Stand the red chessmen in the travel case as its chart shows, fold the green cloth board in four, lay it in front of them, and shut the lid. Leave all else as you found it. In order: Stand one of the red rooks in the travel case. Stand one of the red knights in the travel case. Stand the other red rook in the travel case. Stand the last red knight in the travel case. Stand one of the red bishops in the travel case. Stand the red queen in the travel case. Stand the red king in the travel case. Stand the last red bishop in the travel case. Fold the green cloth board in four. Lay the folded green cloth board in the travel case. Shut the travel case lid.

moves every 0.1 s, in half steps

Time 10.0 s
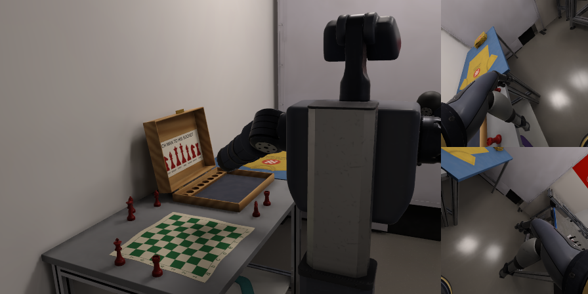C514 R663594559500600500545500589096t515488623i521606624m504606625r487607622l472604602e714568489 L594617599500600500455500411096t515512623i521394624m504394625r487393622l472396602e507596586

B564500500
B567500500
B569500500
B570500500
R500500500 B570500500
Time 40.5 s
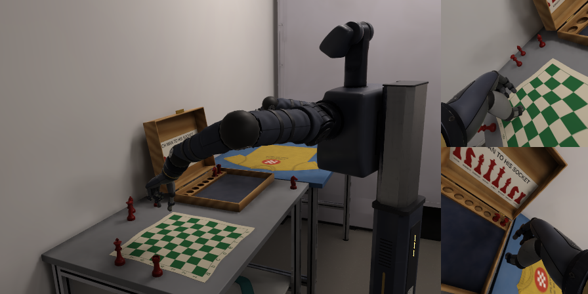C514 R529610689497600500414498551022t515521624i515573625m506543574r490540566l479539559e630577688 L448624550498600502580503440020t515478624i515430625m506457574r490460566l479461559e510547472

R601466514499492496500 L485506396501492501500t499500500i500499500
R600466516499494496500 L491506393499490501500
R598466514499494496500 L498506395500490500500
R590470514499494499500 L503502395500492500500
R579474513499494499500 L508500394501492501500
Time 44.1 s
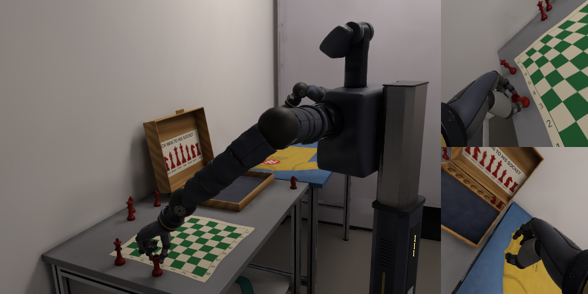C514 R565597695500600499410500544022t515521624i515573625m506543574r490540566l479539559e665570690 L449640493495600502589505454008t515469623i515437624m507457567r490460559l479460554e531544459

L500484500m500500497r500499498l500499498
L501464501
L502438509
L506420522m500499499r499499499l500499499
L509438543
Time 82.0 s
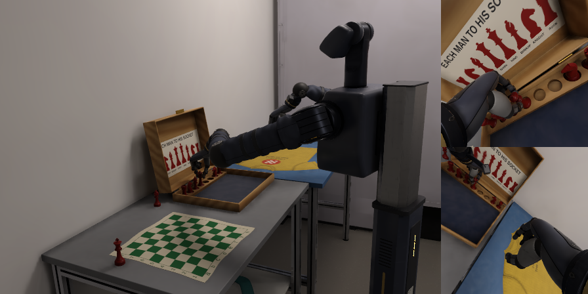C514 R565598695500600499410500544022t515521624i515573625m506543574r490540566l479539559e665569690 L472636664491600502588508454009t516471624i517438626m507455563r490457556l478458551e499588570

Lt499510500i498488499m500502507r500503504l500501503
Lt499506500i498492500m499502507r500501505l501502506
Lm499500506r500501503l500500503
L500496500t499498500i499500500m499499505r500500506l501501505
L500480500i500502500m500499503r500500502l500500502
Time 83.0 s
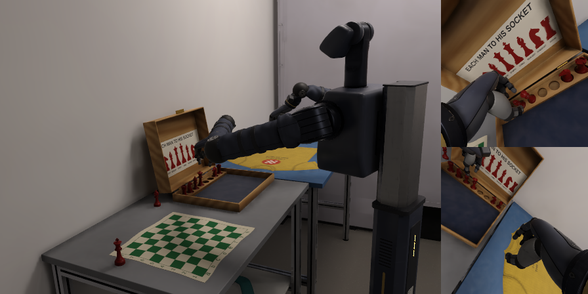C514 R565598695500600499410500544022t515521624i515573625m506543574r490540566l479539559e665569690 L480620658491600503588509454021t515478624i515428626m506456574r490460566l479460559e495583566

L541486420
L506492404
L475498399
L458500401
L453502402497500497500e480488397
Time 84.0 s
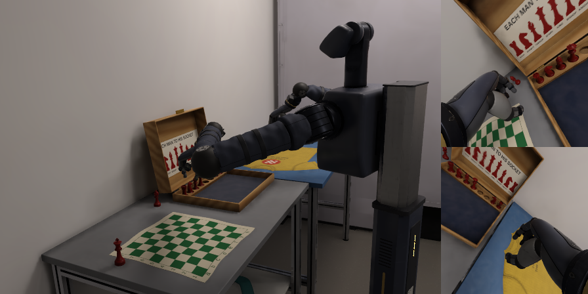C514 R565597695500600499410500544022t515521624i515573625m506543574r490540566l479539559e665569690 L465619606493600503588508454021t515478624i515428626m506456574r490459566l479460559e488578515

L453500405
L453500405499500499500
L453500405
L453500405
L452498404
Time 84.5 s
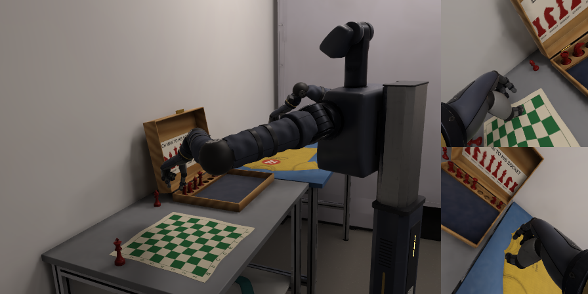C514 R565597695500600499410500544022t515521624i515573625m506543574r490540566l479539559e665569690 L454619583493600502588507454021t515478624i515428626m506456574r490459566l479460559e495568491

L453498405
L453500405501500499500
L453500405
L453500405
L453500405499500499500
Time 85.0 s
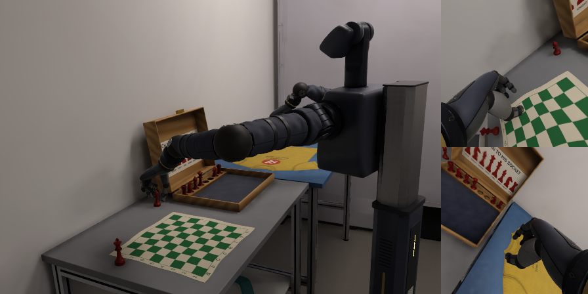C514 R565597695500600499410500544022t515521624i515573625m506543574r490540566l479539559e665569690 L440619554494600502588507453021t515478624i515428626m506456574r490459566l479460559e506555476

L453498405e529472472
L453500405e525478477
L453500405e522484480
L453500402
L453498405501500499500
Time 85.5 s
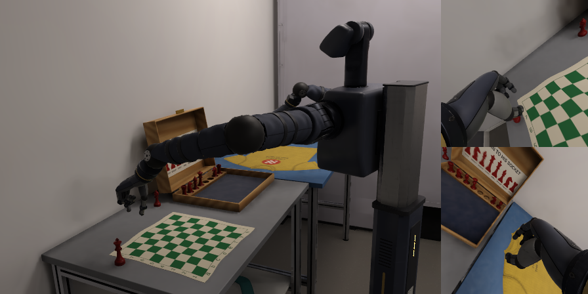C514 R565597695500600499410500544022t515521624i515573625m506543574r490540566l479539559e665569690 L428619530494600502588506454021t515478624i515428626m506456574r490459566l479460559e512549470

L456502408
L461506420
L467514433
L480522459
L490524482
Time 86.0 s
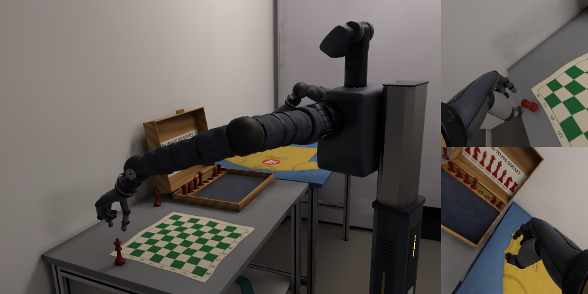C514 R565597695500600499410500544022t515521624i515573625m506543574r490540566l479539559e665569690 L419622510495600503588505453021t515478624i515428626m506456574r490459566l479460559e512550470

L498516494
hold
hold
hold
L497516500
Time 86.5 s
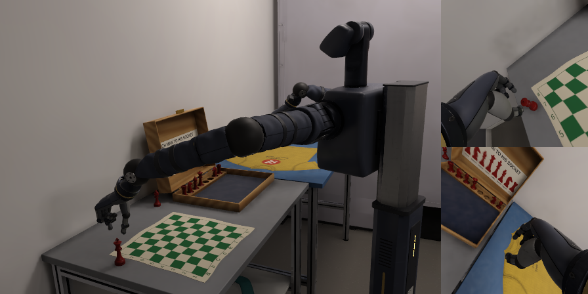C514 R565597695500600499410500544022t515521624i515573625m506543574r490540566l479539559e665569690 L418624510495600503588506454021t515478624i515428626m506456574r490459566l479460559e512551470

L497534500
L497550500
L499556501t500496500i500504500
L500546500t500495499i500505499
L500532500t500497500i500503500
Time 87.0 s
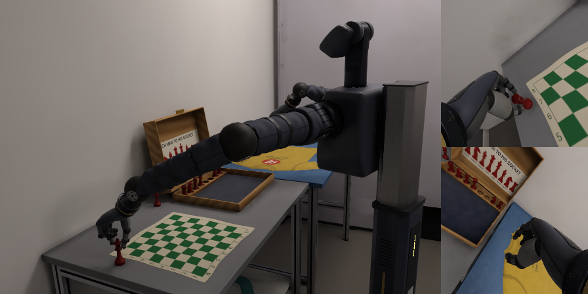C514 R565597695500600499410500544022t515521624i515573625m506543574r490540566l479539559e665569690 L418636510495600503588505453015t515475624i515432625m506456574r490459566l479460559e508554473

L501516499t500496499i500505499
L501504501500498500500t501491498i501510498m500500497r500500497l500500498
Lt500501500i499500500m500500501r500501500l500501500
L500500500t499500501i499500501m500500501r500500501
Lt499500501i499501501
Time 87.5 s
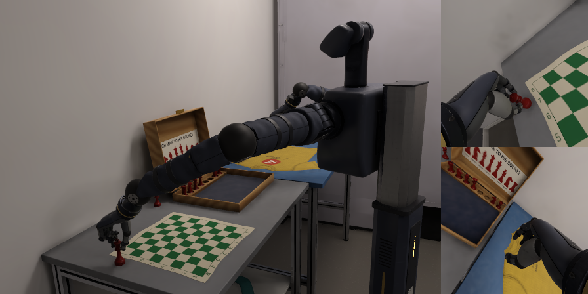C514 R565597695500600499410500544022t515521624i515573625m506543574r490540566l479539559e665569690 L418638510495600503589505454011t515472624i515435625m506457574r490460566l479461559e508555473

hold
Lt500496500i501506500
Lt500496500i501505500
Lt500496500i501505500
Li500504498
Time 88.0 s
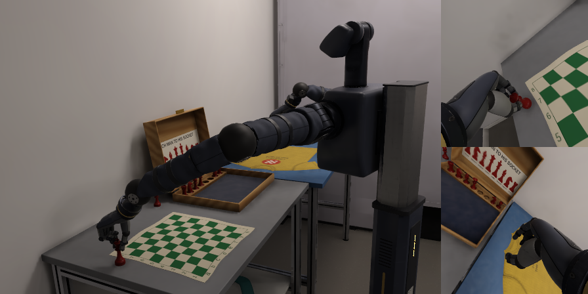C514 R565597695500600499410500544022t515521624i515573625m506543574r490540566l479539559e665569690 L418638510495600503589505454005t515468625i516441626m506457574r490460566l479461559e508555473

Lt501494498i501507497m500500498r500500498l500499499
Lt501491498i501509498m500500497r500500497l500499498
Lm500500497
Li501508498m500500497r500500497l500500498
hold
Lt501490497i502509497m500500498r500499498l501500498
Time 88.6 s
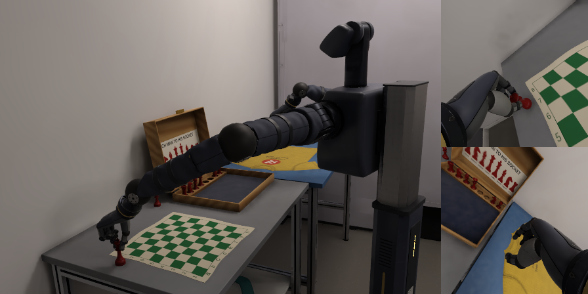C514 R565597695500600499410500544022t515521624i515573625m506543574r490540566l479539559e665569690 L418638510495600503589505454003t515468625i516442626m506456570r490460562l478461557e508555473

L500498500t501489496i502510496m500500498r500499498l501499498
L500480500t501488496i502511496m500500498
L501458501t501487496i501512496m500500498r499499498l500499498
L506432510t502486496i502513496m500500498
L515418526t502485495i503514495m500500498r500499498
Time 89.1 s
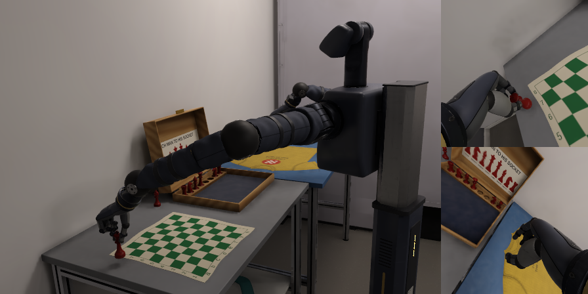C514 R565597695500600499410500544022t515521624i515573625m506543574r490540566l479539559e665569690 L418629511495600503589505454003t515467624i516443626m506456567r490458559l479459554e510552471

L529442557t502484495i503515494m500500498l500500499
L542478583t502483494i502516493m500499498r500499498l500500498
L548498596t502481494i502517493m500499498
L550500598
L551502599
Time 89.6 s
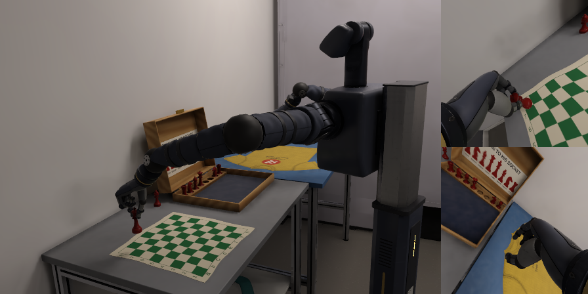C514 R565598695500600499410500544022t515521624i515573625m506543574r490540566l479539559e665569690 L429622532495600502589505454003t515466624i518443626m506455564r490457557l478459552e511549471

L551500596
L551502596m500500499r500500499l500499499
L550502598
L550502598
L550502598
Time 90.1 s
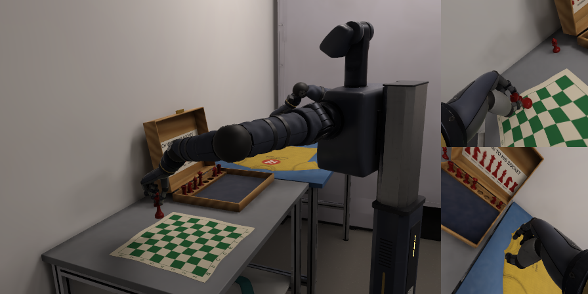C514 R565597695500600499410500544022t515521624i515573625m506543574r490540566l479539559e665569690 L443622559495600503589506454002t515466624i518443626m507455563r490457556l478458551e504557477

L551502596t503482493
L551502596
L550502598500502500500
L550500598e463544573
L551500596e466540579
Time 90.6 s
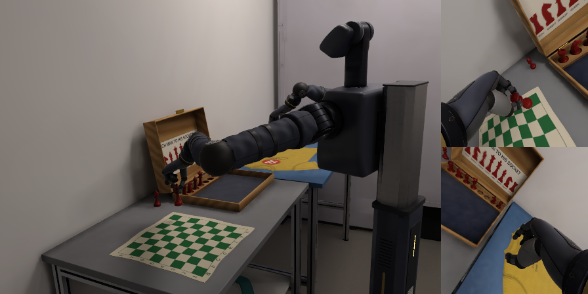C514 R565597695500600499410500544022t515521624i515573625m506543574r490540566l479539559e665569690 L455623583495600503588506454002t516466624i518443626m507455563r490457556l478458551e494570493

L551500596e470542586
L551504596e475542592
L550502598t504482494i501518493e480538598
L550502598e486534601
L551502596e493530603
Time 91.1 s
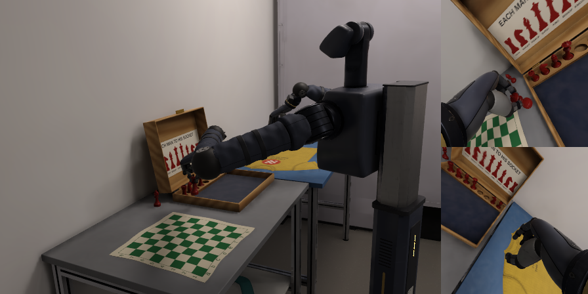C514 R565598695500600499410500544022t515521624i515573625m506543574r490540566l479539559e665569690 L470623613495600503588505454003t517467624i517443626m507455563r490457556l478458551e488580519

L551502596e500526605
L551500596501500501500e507522607
L551502596e514518606
L551502596e519510606
L551502596
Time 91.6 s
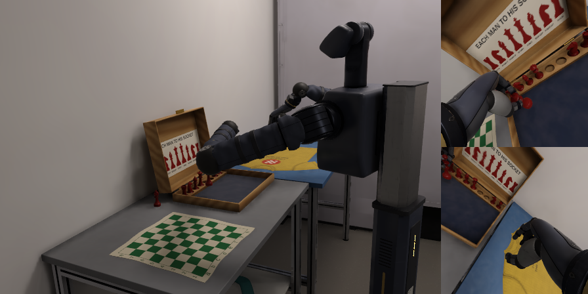C514 R565597695500600499410500544022t515521624i515573625m506543574r490540566l479539559e665569690 L482624637495600503588506454003t517467624i517443626m507455563r490457556l478458551e490585547

L547500598
L535502600
L515504601
L479508588
L445512570t501481494
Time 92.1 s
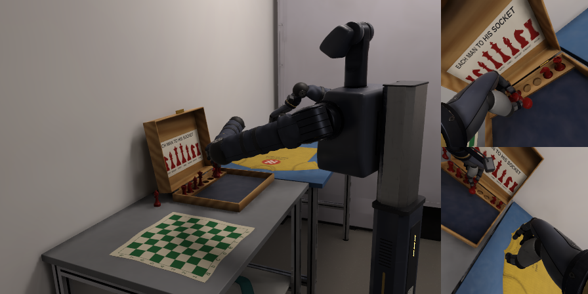C514 R565598695500600499410500544022t515521624i515573625m506543574r490540566l479539559e665569690 L489625666495600502588506454003t518467624i517443626m507455563r490457556l478458551e500585573

L433518549e518484535
L443524529
L465526515
L486528505
L494518500
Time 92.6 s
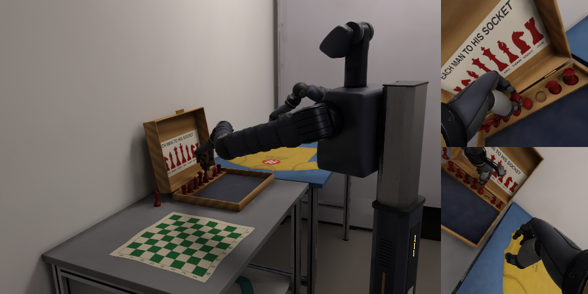C514 R565598695500600499410500544022t515521624i515573625m506543574r490540566l479539559e665569690 L477631674495600503588506454002t517466624i517443626m507455563r490457556l478458551e504584580

hold
hold
hold
hold
L500502497
L499504496
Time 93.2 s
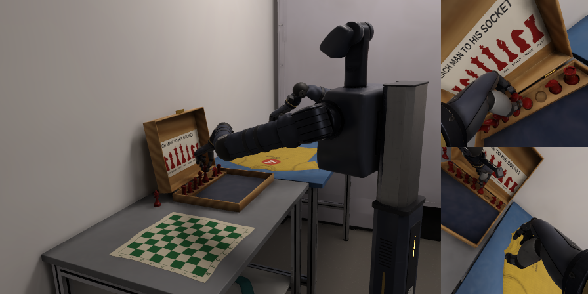C514 R565598695500600499410500544022t515521624i515573625m506543574r490540566l479539559e665569690 L477632674495600503588506454002t517466624i517443626m507455563r490457556l478458551e504585579

L497506497t500482493
L499508499
L500510500
L500510500
hold
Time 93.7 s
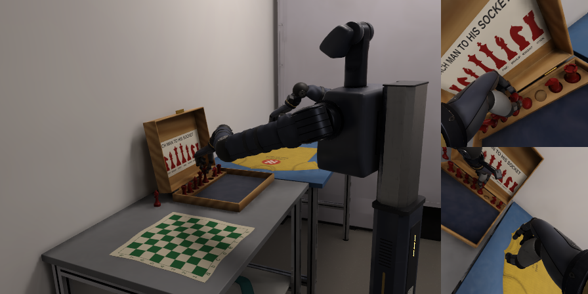C514 R565597695500600499410500544022t515521624i515573625m506543574r490540566l479539559e665569690 L477634674495600503588506454002t516466624i517443626m507455563r490457556l478458551e504586579

hold
hold
L500506500
L500512500t501486496i502514495
L501510499t500495499i500505499
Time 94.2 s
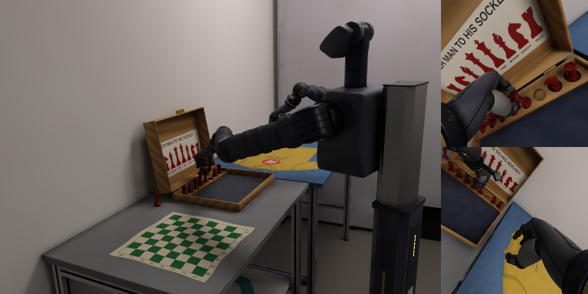C514 R565597695500600499410500544022t515521624i515573625m506543574r490540566l479539559e665569690 L477636674495600503588506454003t516467624i517443626m507455563r490457556l478458551e505586579

Lt500501500i500499500
Lt500502500i500498500
Lt500503500i500497500
Lt500504500i500496500
Lt500513500i499486499m500502503r500501502l501502504
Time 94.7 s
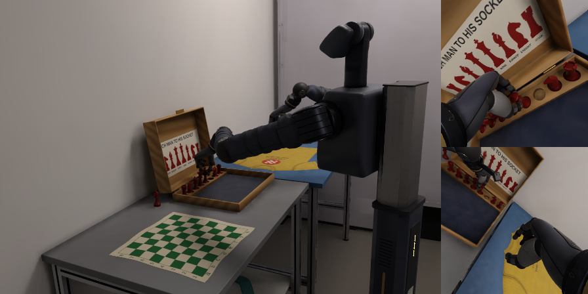C514 R565598695500600499410500544022t515521624i515573625m506543574r490540566l479539559e665569690 L477637674495600503588506454010t516471624i516437626m507455563r490457556l478458551e505587579

Lt500511500i499486499m500502505r500502506l500501503
Lt499506500i499492499m500501509r500501505l501502506
Lm500500506l500501503
L500496500t500498500i500502500m500499506r500501505l501501505
L500480500t500494499i500503500m500499502r500501504l500500503
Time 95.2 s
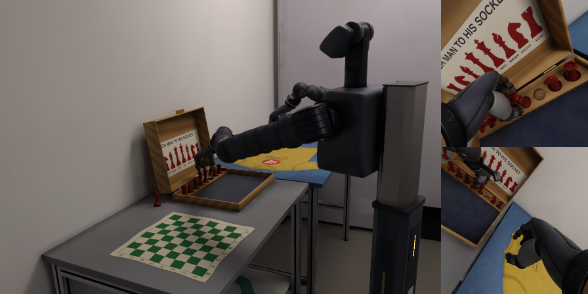C514 R565597695500600499410500544022t515521624i515573625m506543574r490540566l479539559e665569690 L477636674495600503588506454022t515479624i515427625m507457573r490460564l479461558e504587579

L501460499t500499500i500502500m500500502
L510436494t500496500i500502500
L525426486t500502500i499500500e479472489
L550442469e476482476
L567468446i500499500
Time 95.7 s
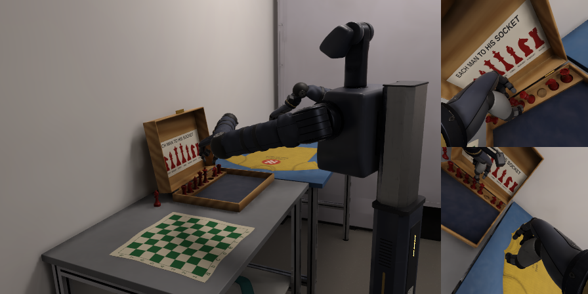C514 R565597695500600499410500544022t515521624i515573625m506543574r490540566l479539559e665569690 L485621669494600504588507454020t515477624i515429625m507457574r490460566l478461559e500582576

L548486422
L514496404
L485504399
L468508400
L460508401e469494402
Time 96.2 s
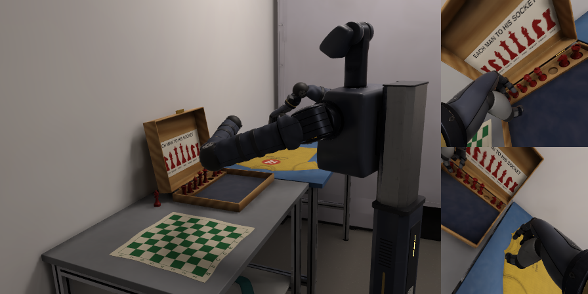C514 R565597695500600499410500544022t515521624i515573625m506543574r490540566l479539559e665569690 L486620646494600504588507454020t515478624i515428625m507457574r490460566l478461559e491585554

L460508401
L457506404499500499500
L454506407
L446506412
L437506417499500499500
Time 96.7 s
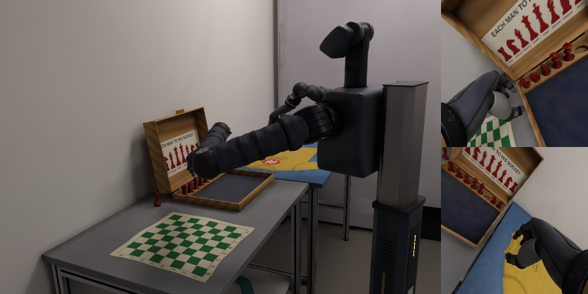C514 R565597695500600499410500544022t515521624i515573625m506543574r490540566l479539559e665569690 L473622620495600503588506454020t515478624i515428625m507457574r490460566l478461559e487583526

L425506433e501474426
L414504451
L403502482
L400502508
L403502530
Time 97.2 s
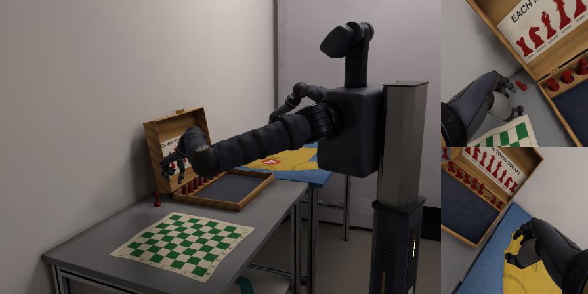C514 R565597695500600499410500544022t515521624i515573625m506543574r490540566l479539559e665569690 L447623611496600503588505454021t515478624i515428625m507457574r490460566l478461559e487579517

L407502540
L418506538
L436512530
L459520520
L482524510
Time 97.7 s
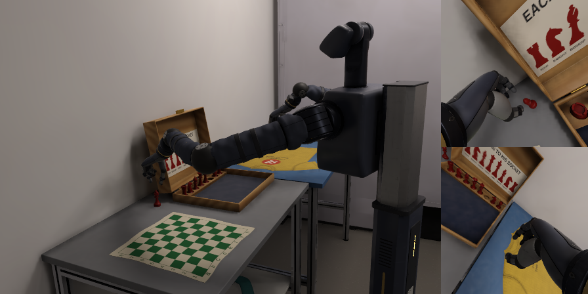C514 R565598695500600499410500544022t515521624i515573625m506543574r490540566l479539559e665569690 L429626618496600503588505454021t515478624i515428625m507457574r490460566l478461559e487580531

L496518504
hold
hold
hold
L501512501e498500504
L500526503e500502506
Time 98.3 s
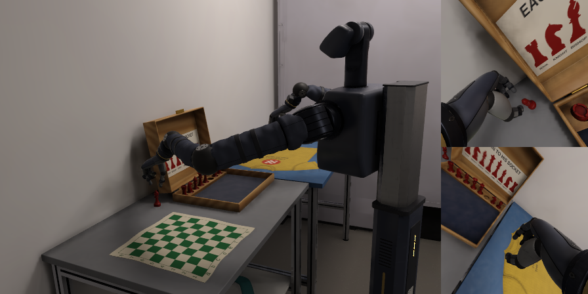C514 R565597695500600499410500544022t515521624i515573625m506543574r490540566l479539559e665569690 L429629619495600503588505454021t515478624i515428625m507457574r490460566l478461559e487581532

L500538503
L501544501t500497500i500503500
L500538500i500502500
L500528500t501491499i501508499m500500498r500500498l501500498
L500514500t500500501i500501500m499500500r500500501l501500500
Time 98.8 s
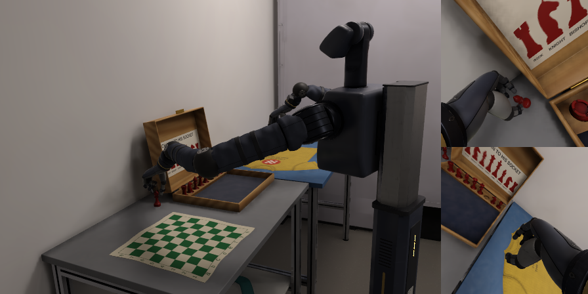C514 R565597695500600499410500544022t515521624i515573625m506543574r490540566l479539559e665569690 L429639619495600503588505454015t515474624i516431625m507457574r490460565l478461559e488584534

Lt500494499i500506499m500500499r500500499l501500500
Lt499502501i499498501m500500501r500500501l500500501
Lt500496499i500504500m500499500
Lt500499501i500501501m500500501r500500501
Lt500496500i500504500
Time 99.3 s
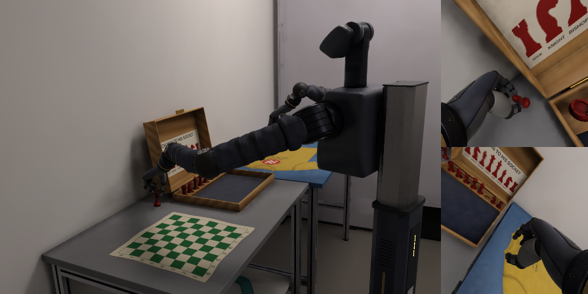C514 R565597695500600499410500544022t515521624i515573625m506543574r490540566l479539559e665569690 L429639619495600503588505454010t515470624i516435625m506457574r490460566l479461559e488585534

Lt500497500i500504500m500500501
Lt499495500i500505500
Lt500496500i500503500
Lt501495498i501506498m500500499r500500499
Lt502489496i502511496m500500497r500500497l500500498
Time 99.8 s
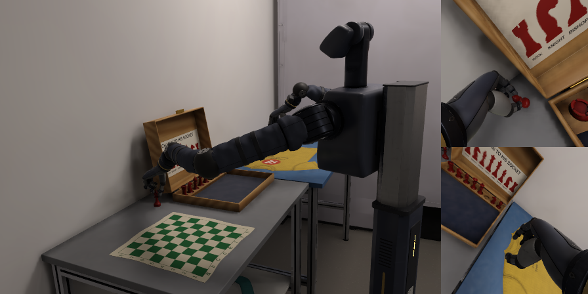C514 R565597695500600499410500544022t515521624i515573625m506543574r490540566l479539559e665569690 L429639619495600503588505454006t515468624i516439625m506457574r490460565l479461559e488585534

Lt502484494i503516494l501500497
Lm500500497r500500497
Lt501484495i502516495m500500497r500500497l501499497
Lt501484495i502516494m500500497r500500497
Lm500500497r500500497l500500498
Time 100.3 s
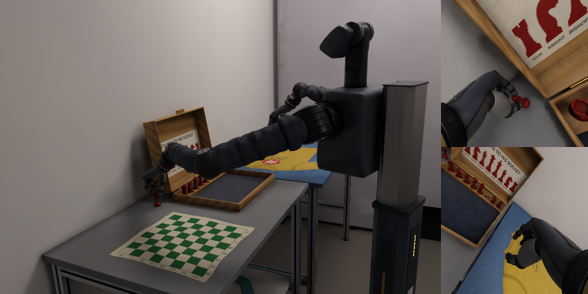C514 R565597695500600499410500544022t515521624i515573625m506543574r490540566l479539559e665569690 L429639619495600503588505454004t515467624i516440625m507456569r490460561l479460555e488585534

L500496500m500500497r500500497l500500498
L500480500
L501458499t502483494m500500497r500499498l500499498
L512432495
L526420487m500500497r499499498l500499498
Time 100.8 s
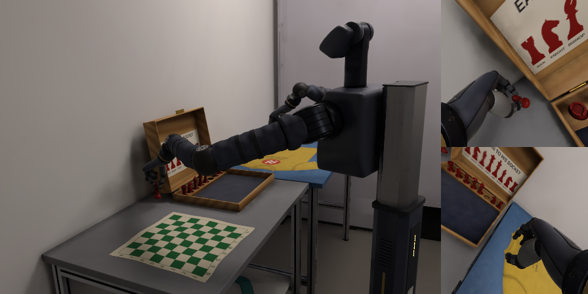C514 R565598695500600499410500544022t515521624i515573625m506543574r490540566l479539559e665569690 L431628619495600503588506454004t515467624i516440625m507456565r490459557l479459552e487582532

L558444472500502500500t502482494i502516494m500499498r499499499
L586478461500504500500l500499499e501486432
L599500458499504499500m500499499r500498499
L601506463499504499500
L604508488
